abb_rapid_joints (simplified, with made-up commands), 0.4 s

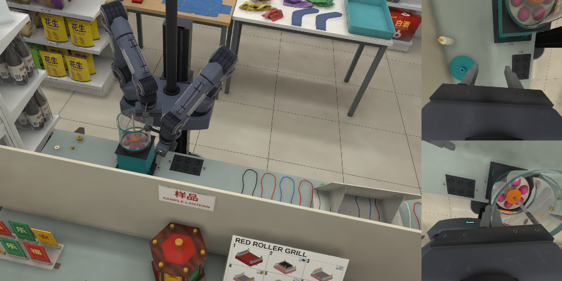R joints -55 26 -17 116 -10 52 31, 319 -16 284, 0 0 -100, 25 -97 0, 3. L joints -8 35 10 99 -17 53 -72, 457 75 252, -4 -20 -98, -98 18 1, 60. Torso joints 582. Base. Camera 1426 352 1457, -68 -5 -74, -16 98 8
T_ROB_R: MoveAbsJ [-54.9,26.0,-17.3,116.2,-10.3,52.0,31.4], v10, fine, tool0;
T_ROB_R: g_MoveTo 3.2;
T_ROB_L: MoveAbsJ [-7.8,35.0,10.3,98.5,-16.8,52.9,-72.3], v10, fine, tool0;
T_ROB_L: g_MoveTo 59.6;
Set_torso [581.7];
Set_base [0.0,0.0,0.0];

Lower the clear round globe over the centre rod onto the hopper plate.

T_ROB_R: MoveAbsJ [-54.5,27.7,-17.4,117.4,-10.7,49.2,31.7], v40, fine, tool0;
T_ROB_R: g_MoveTo 0.2;
